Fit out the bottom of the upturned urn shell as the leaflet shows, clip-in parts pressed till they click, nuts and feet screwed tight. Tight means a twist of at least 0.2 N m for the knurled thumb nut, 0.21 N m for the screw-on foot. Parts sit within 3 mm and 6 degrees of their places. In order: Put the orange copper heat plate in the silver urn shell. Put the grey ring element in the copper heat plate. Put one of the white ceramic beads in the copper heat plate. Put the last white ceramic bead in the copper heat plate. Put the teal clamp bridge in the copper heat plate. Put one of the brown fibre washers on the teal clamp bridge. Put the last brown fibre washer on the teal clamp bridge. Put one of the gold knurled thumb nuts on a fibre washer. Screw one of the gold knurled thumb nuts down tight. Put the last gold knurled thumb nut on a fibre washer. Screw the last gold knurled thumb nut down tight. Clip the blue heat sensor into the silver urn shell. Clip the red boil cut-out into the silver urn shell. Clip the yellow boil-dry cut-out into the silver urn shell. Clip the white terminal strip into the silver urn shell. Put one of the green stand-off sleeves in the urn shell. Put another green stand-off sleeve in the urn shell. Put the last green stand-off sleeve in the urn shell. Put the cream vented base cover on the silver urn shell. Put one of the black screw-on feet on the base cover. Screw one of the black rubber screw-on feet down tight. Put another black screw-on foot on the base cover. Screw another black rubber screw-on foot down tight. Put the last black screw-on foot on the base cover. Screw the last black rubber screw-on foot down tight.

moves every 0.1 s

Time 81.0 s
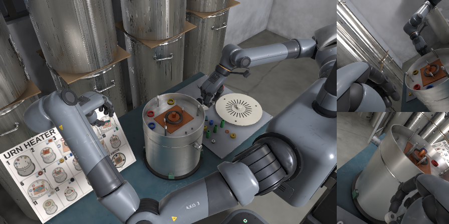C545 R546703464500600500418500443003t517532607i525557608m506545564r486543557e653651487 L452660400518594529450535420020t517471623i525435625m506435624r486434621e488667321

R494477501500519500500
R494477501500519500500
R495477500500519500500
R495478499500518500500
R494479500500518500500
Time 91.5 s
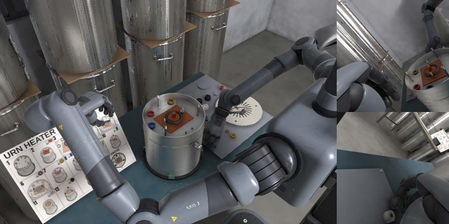C545 R550752450474597502469494405014t518525607i526567609m506543574r487540566e639655489 L452660400518594529450535420020t517471623i525435625m506435624r486434621e488667321

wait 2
R500500500
R500501500
R500502500
Rt500502500i500498500
Rt500504500i500496500
R500501500i500496500
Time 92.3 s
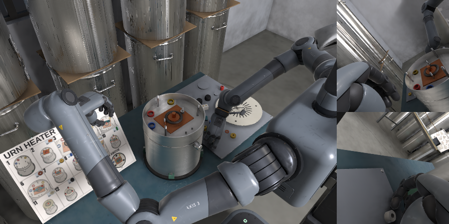C545 R550752450474597502468494405012t518526607i526566609m506543574r487540566e639656489 L452660400518594529450535420020t517471623i525435625m506435624r486434621e488667321

Rt500504500i500496500
Ri500496501
Ri500496501
Rt500502501i500496501
R500502501t500502500i500495500
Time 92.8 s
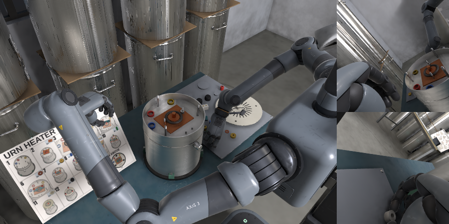C545 R550752450474597502468494405005t518530607i525560609m506543574r487540566e639656489 L452660400518594529450535420020t517471623i525435625m506435624r486434621e488667321

Rt500503500i500495500
R501501501t500500499i500499499
Rt500503498i500497498m500500498r500500498
Rt501506497i500495497m500500497r500500497
R500501500
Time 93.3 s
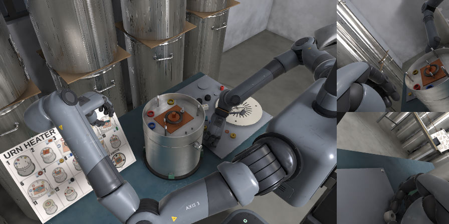C545 R550752450474597502468494405002t517532606i525557608m506544573r487540565e639656489 L452660400518594529450535420020t517471623i525435625m506435624r486434621e488667321

Rt501507498i499494497m500500497r500500497
Rm500500497r500500497
R500501500i499494498m500500497
Rm500500497r500500497
Ri499493498m500500497
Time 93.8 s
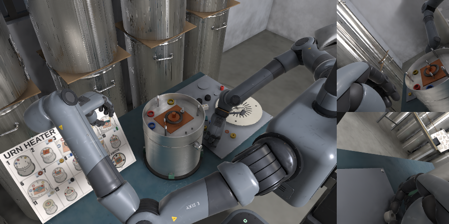C545 R550752450474597502468494405001t516533607i525556608m506544568r487540561e639656489 L452660400518594529450535420020t517471623i525435625m506435624r486434621e488667321

hold
Rt502507498m500500497r500501498
hold
hold
R500493500m500501498r500501499
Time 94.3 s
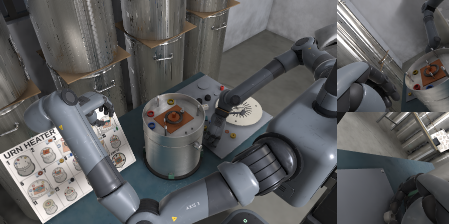C545 R550752450474597502468494405000t516533607i525556609m506544565r487541558e639656489 L452660400518594529450535420020t517471623i525435625m506435624r486434621e488667321

R500485501
R498481503500502500500
R497479506500504500500
R494477513500509500500
R492475519500514500500
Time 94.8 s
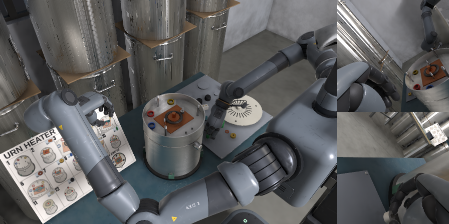C545 R548740454475597505459494409001t516533607i525556609m506545563r487542557e642650489 L452660400518594529450535420020t517471623i525435625m506435624r486434621e488667321

R490473523500517500500e509478501
R490471524500519500500
R490470523500519500500
R491470521500519500500
R492469517500519500500
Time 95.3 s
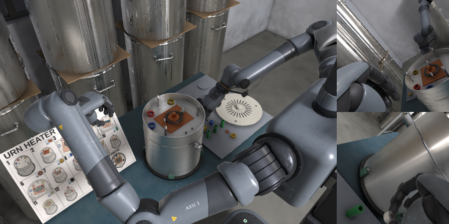C545 R543724467479597514429494429001t516533607i525556609m506545563r487542557e648639489 L452660400518594529450535420020t517471623i525435625m506435624r486434621e488667321

R492467513500519501500
R493466508500519501500
R495466504500519500500
R497464500500519500500
R497462496500519500500
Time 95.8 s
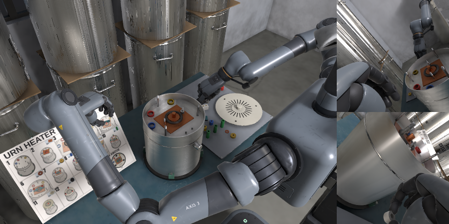C545 R540705470484597521409494459001t516533607i525556609m506545563r487542557e654635487 L452660400518594529450535420020t517471623i525435625m506435624r486434621e488667321

R497463492500518500500
R497463491500519500500
R495466489500519500500
R493469487500519500500
R490474485500519500500e475494505
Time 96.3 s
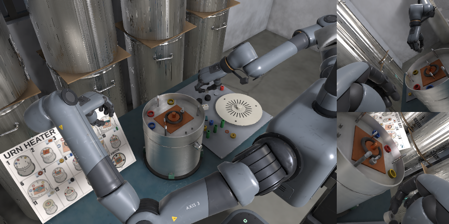C545 R538686464492597525400493494001t516533607i525556609m506545563r487542557e652632488 L452660400518594529450535420020t517471623i525435625m506435624r486434621e488667321

R486478484500518499500
R483483482500518499500
R481487480501519500500
R478491478501519500500
R475495476501518500500t503507497i499493496r500501499
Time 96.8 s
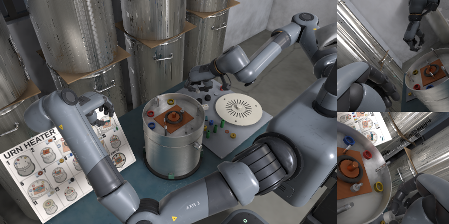C545 R528678454502597526405494530001t516533607i525556609m506545563r487542557e628631490 L452660400518594529450535420020t517471623i525435625m506435624r486434621e488666321

R472499475501518500500e440496488
R471502475500519500500
R470503474500519500500
R470503473501518500500
R470503473501518500500
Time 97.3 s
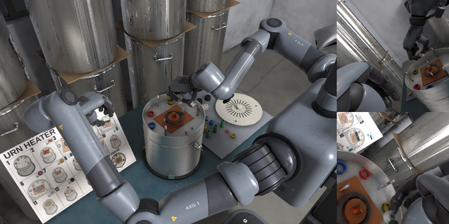C545 R511679439511597524421494561001t517533607i525556609m506545563r486543556e595631479 L452660400518594529450535420020t517471623i525435625m506435624r486434621e488667321

R470503473500518501500e454494463
R472505475500518501500e461481460
R476506479501517501500e468481461
R484510486500510501500e480493474
R493514494
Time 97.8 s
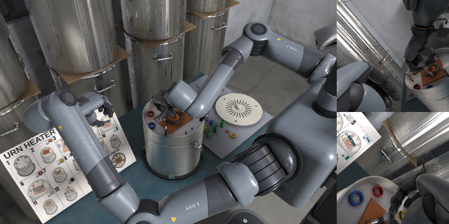C545 R499684428517597520441494580001t517533607i525556609m506545563r486543556e575626460 L452660400518594529450535420020t517471623i525435625m506435624r486434621e488666321

R499510499500500500500
hold
hold
hold
hold
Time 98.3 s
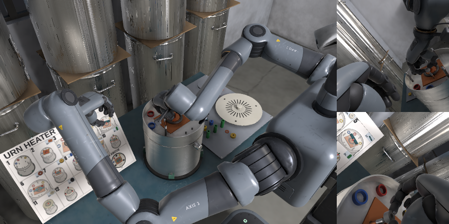C545 R499686428517596520440494580001t517533607i525556609m506545563r486543556e574627459 L452660400518594529450535420020t517471623i525435625m506435624r486434621e488666321

R501501500503500501500e499495497
R501502501505500501500e497491493
R501503500505500501500e497490492
R501504499505500501500
R501505500
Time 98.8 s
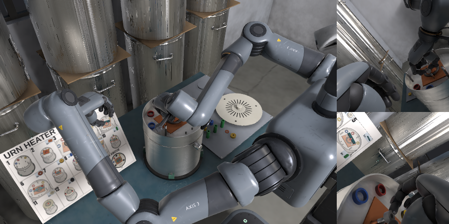C545 R499687428515595528441486579001t517533607i525556609m506545563r486543556e573624456 L452660400518594529450535420020t517471623i525435625m506435624r486434621e488667321

R500505501e499498498
R500506501
R500505499
R500506499
R500505500
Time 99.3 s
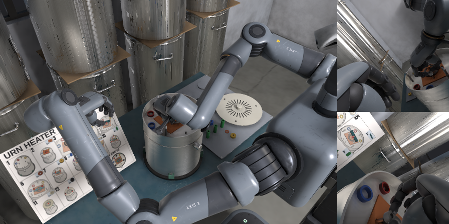C545 R499690428515595528441486579000t517533607i525555608m506545563r486543556e573624456 L452660400518594529450535420020t517471623i525435625m506435624r486434621e488667321

R500505500
R500506500
R500506500
R500506500
R500505500
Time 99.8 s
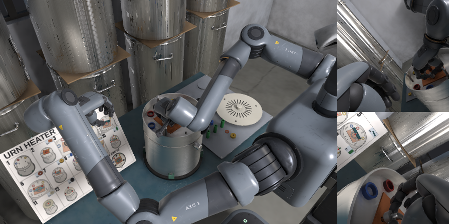C545 R499694428515595528441486579000t517533607i525555608m506545563r486543556e572626456 L452660400518594529450535420020t517471623i525435625m506435624r486434621e488667321

R500505500
R500505500
R500507500
R500500500t503506499
hold
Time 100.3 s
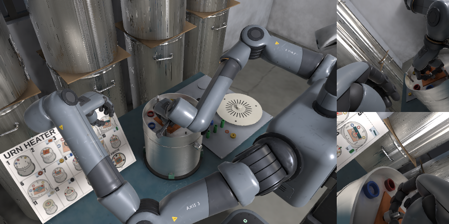C545 R500694428515595528441486579000t517533607i525556608m506545563r486543556e572626456 L452660400518594529450535420020t517471623i525435625m506435624r486434621e488667321

R499499500
hold
R500500500
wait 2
R500501501
R500503501
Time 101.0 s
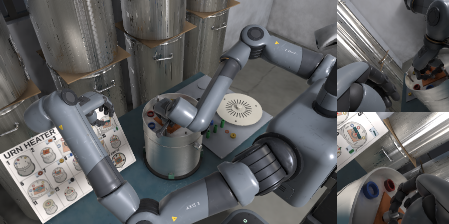C545 R499694428515595528441486579000t517533607i525555608m506545563r486543556e572626456 L452660400518594529450535420020t517471623i525435625m506435624r486434621e488667321

R500505501
R500507501
R500507501500500499500
R499500501
R499500501500500500500
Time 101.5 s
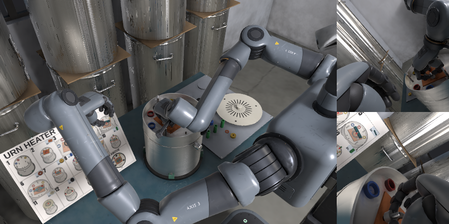C545 R499694428516595528440487579000t517533607i525555608m506545563r486543556e572627456 L452660400518594529450535420020t517471623i525435625m506435624r486434621e488667321

hold
R500501501
hold
hold
hold
R501502500
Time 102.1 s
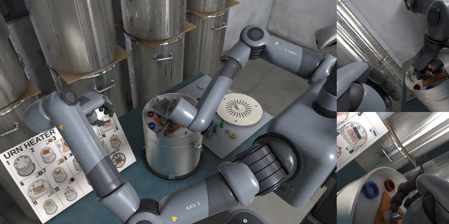C545 R500694428515595528441486579000t517533607i525555608m506545563r486543556e572627456 L452660400518594529450535420020t517471623i525435625m506435624r486434621e488667321

R501504500
R500506500500500499500
R500508500
R500509501
hold
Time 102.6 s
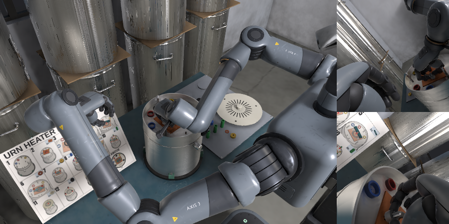C545 R500695428515595528441486579000t516534605i525556608m506545563r486543556e572627456 L453660400518594529450535420020t517471623i525435625m506435624r486434621e488667321

R499501501
hold
hold
hold
hold
R500502500
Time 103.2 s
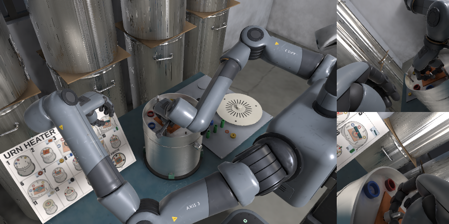C545 R500694428516595528440486579000t517534606i525556608m506545563r486543556e572627456 L453660400518594529450535420020t517471623i525435625m506435624r486434621e488667321

R501500500
R501496501t504505499i499493495
R500490500
R500485500
R500484500e502485498
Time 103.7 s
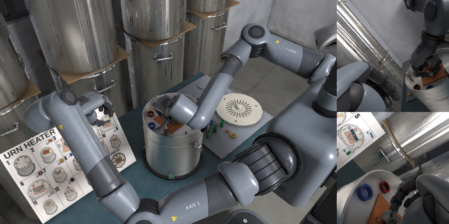C545 R500690429516595528440487579001t519533607i525555608m506545563r486543556e573625456 L452660400518594529450535420020t517471623i525435625m506435624r486434621e488667321

R500487499e502481496
R500491499e501486496
R500495500t499505498i500498500
Rt497498501i500505504m500500503r500499502
Rt497502502i500500504m500499512r500497510
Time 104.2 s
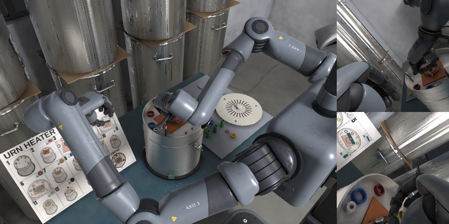C545 R500686428516595528440487579000t518537606i524552607m506544565r487542557e573619455 L452660400518594529450535420020t517471623i525435625m506435624r486434621e488666321

Rt499503502
Rr500499508
R500499500t500499500i500504500
R500492500t500492500i501510500
R500484499t500487501i502515500
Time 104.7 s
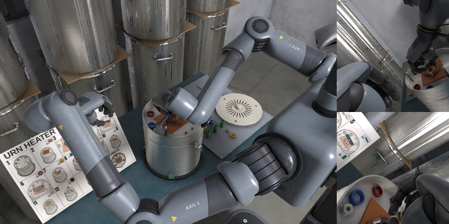C545 R499684428516595528440487579000t517535608i525558609m506544575r487540567e574619455 L452660400518594529450535420020t517471623i525435625m506435624r486434621e488666321

R499483497498497500500t500486501i502514500
R498486495496493501500
R497490494494490502500
R497494493492487502500t500499499
R496496492491486502500
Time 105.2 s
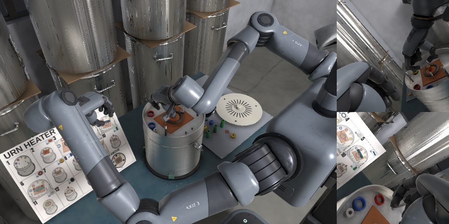C545 R498678425509597520428492569016t517524608i526569609m506544575r487540567e577617460 L452660400518594529450535420020t517471623i525435625m506435624r486434621e488666321

R496497492491485502500t500500499
R495498491491485502500e512502515
R495497491491486502500
R495497492491487502500
R496498492491488502500
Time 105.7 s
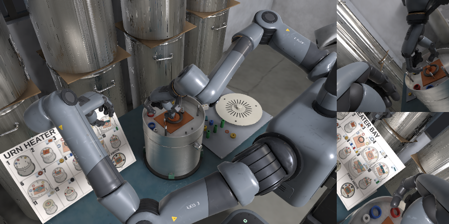C545 R495677419502600505412499548016t517524608i526569609m506544575r487540567e583619467 L452660400518594529450535420020t517471623i525435625m506435624r486434621e488666321

R497498495493491502500
R498499497496494502500
R499500498498497501500
hold
hold
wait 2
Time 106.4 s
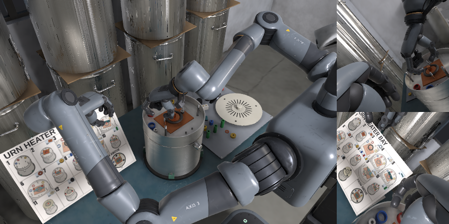C545 R494676418500600500409500541016t517524608i526569609m506544575r487540567e585621470 L452660400518594529450535420020t517471623i525435625m506435624r486434621e488666321

Rt500498503i500503505
Rt499490511i501513513
Rt499477515i502527515
Rt500469511i503530509
Rt501473504i502519503
Ri501508499
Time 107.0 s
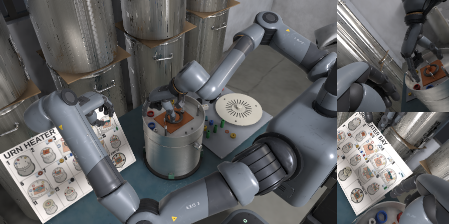C545 R494676418500600500409500541063t517493623i529602624m506544575r487540567e585621470 L452660400518594529450535420020t517471623i525435625m506435624r486434621e488666321

Rt500494499i500503499
hold
Ri500501500
Rt500506502i500496500
Rt500511502i499491500
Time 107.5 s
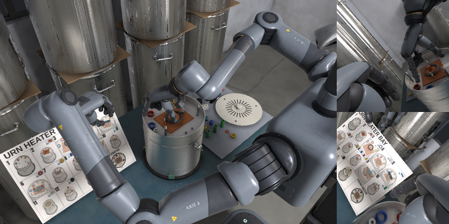C545 R494676418500600500409500541065t517490623i528598626m506544575r487540567e585621470 L452660400518594529450535420020t517471623i525435625m506435624r486434621e488666321

Rt500512502i499489500
Rt500512500i499490499
Rt500509499i499490499
Rt500509500i499490500
Rt500510500i500494500
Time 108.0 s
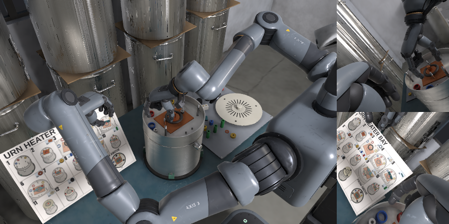C545 R494676418500600500409500541040t517507624i527582625m506544575r487540567e585621470 L452660400518594529450535420020t517471623i525435625m506435624r486434621e488666321

Rt500505500i500496500
hold
Rt500501500i500499500
Rt500502500
hold
Ri500496500m500500499r500500499
Rt499500500i500499500m500501500r500499500
R500502500t499505500i499495500m500501500
R500506500t500510500i499491500m500500501
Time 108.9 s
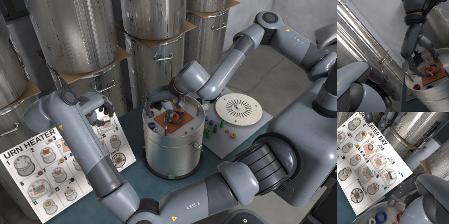C545 R494677418500600500409500541031t517513624i526577625m506544575r487540567e585621470 L452660400518594529450535420020t517471623i525435625m506435624r486434621e488666321

R501510500t500512500i499489500
R501510500t500510500i499495500r500501500
R500510500t500504500i500496500
R500510501t500499500i500499500m500500499
R500510501t500503499i499494499r500500499
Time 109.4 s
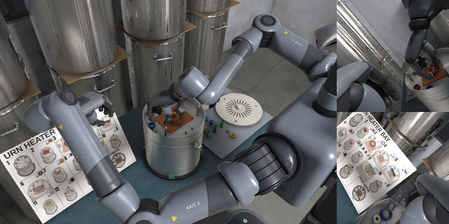C545 R494682418500600500409500541014t517525624i525567625m506544575r487540567e585624470 L452660400518594529450535420020t517471623i525435625m506435624r486434621e488666321

R500509500t500501500i500499500r500499500
R501509500t501506499i500496499m500500499r500500499e500500500
R501509500t500501500i500502500m500500501r500500501
R500506500
Ri500503501m500500501
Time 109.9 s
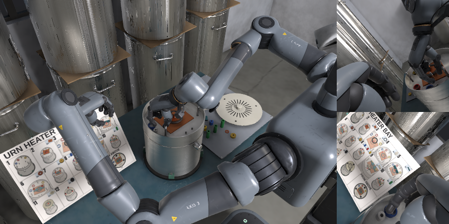C545 R494687418500600500409500541010t517528623i525565624m506544575r487540567e584625470 L452660400518594529450535420020t517471623i525435625m506435624r486434621e488666321

hold
hold
R501503500
R500507500
R500508499
R500507499
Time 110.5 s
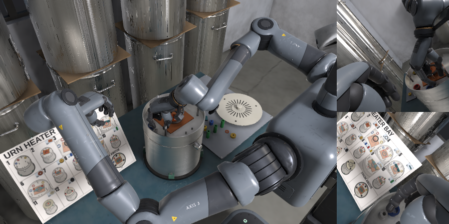C545 R494689418500600500409500541012t517527623i525567625m506544575r487540567e584627470 L452660400518594529450535420020t517471623i525435625m506435624r486434621e488666321

R500504500
R500501500
hold
hold
hold
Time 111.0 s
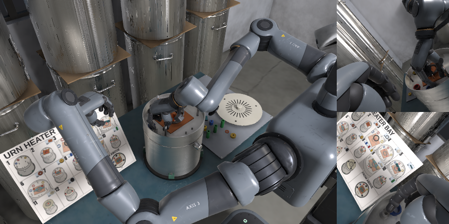C545 R494690418500600500409500541012t517527623i525566625m506544575r487540567e584627470 L452660400518594529450535420020t517471623i525435625m506435624r486434621e488666321

R500501500
hold
hold
R501501500
R503501500
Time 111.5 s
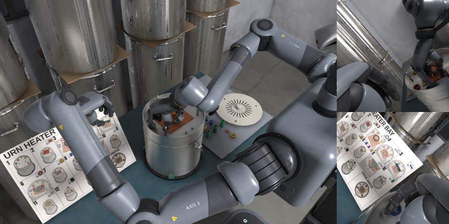C545 R494690418499600500409500541012t517527623i525567625m506544575r487540567e584627470 L452660400518594529450535420020t517471623i525435625m506435624r486434621e488666321

R504501500
R505502499
R506501499i500499499
R506501499
R506501499
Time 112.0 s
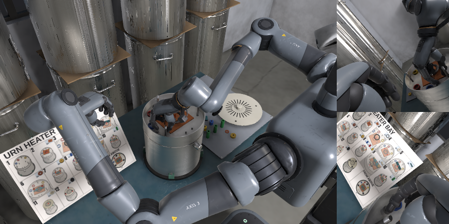C545 R497690417500600500409500541011t517527623i525566624m506544575r487540567e585627471 L452660400518594529450535420020t517471623i525435625m506435624r486434621e488667321

R505501500
R503501500
Ri500500501
hold
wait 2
R500497500i500501500
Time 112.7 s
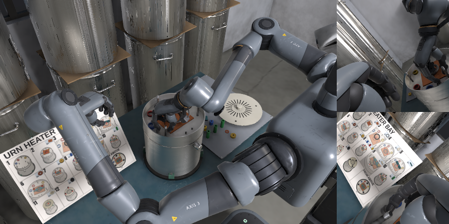C545 R498690417500600500409500541011t517527623i525565625m506544575r487540567e586627472 L452660400518594529450535420020t517471623i525435625m506435624r486434621e488666321

R499493500i500500501
R494493501500498500500t500504499i499496499m500500499r500500499
R490496502500497500500t500508498i499491497m500500497r500500497
R489498502500497500500t500501500i500500499m500500499r500500499
R490498502500497500500t500498501i500503501m500500501
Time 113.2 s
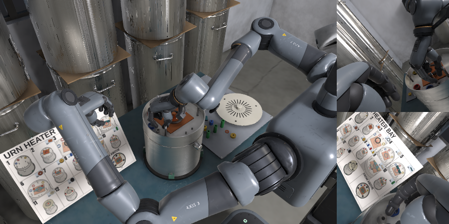C545 R493688418500600500407500537005t517531622i525561624m506544574r487540565e585627471 L452660400518594529450535420020t517471623i525435625m506435624r486434621e488666321

R494499501
R498500500m500500501r500500501
hold
hold
R501502501501501501500
R500505501501502502500
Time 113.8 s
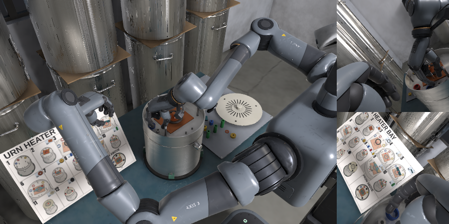C545 R492688418499600501407499537010t517528624i525565625m506544575r487540567e584627470 L452660400518594529450535420020t517471623i525435625m506435624r486434621e488666321

R500507501
R500507501500500501500
R500507500
R501507500
hold
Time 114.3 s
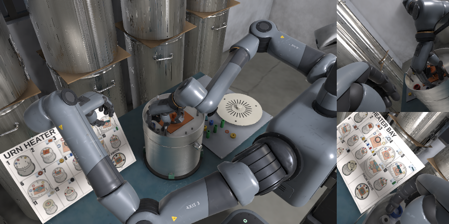C545 R492692418498600501407498538010t517528624i525565625m506544575r487540567e584630471 L452660400518594529450535420020t517471623i525435625m506435624r486434621e488666321

R500501500
hold
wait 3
R500501500
hold
R500501500t500503500i500497500
